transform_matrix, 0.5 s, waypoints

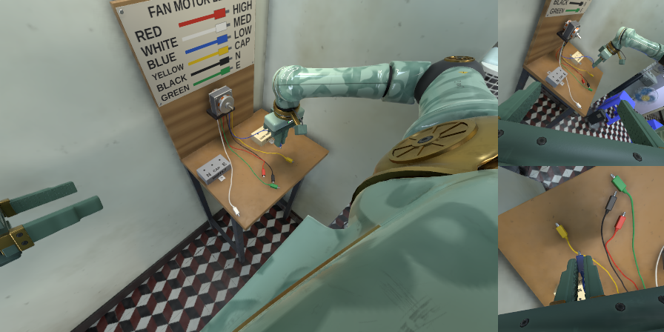R 410 -435 94, 3 -4 -100, 17 98 -4, 10. L 446 42 285, 13 -92 -38, -88 -28 38, 110. Base. Camera 156 -51 557, 43 -42 -80, -69 -72 0
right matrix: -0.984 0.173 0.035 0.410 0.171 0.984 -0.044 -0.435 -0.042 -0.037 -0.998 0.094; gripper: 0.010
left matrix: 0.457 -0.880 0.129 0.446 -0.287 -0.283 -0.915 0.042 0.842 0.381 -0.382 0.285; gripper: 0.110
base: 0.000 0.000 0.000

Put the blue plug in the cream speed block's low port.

right matrix: -0.802 0.250 0.543 0.471 0.203 0.968 -0.147 -0.440 -0.562 -0.007 -0.827 0.093; gripper: 0.000
left matrix: 0.456 -0.880 0.129 0.446 -0.287 -0.283 -0.915 0.042 0.842 0.380 -0.382 0.285
